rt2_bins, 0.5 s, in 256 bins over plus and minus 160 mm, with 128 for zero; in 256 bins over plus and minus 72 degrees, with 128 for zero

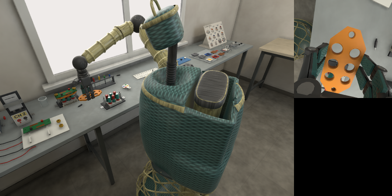R 636 -33 1006, 2 0 -100, 90 -44 2, 72. Base. Camera -150 647 1637, 37 -73 -58, -90 -43 -3

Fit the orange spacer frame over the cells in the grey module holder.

0 92 46 121 129 128 129 114 128 128 128
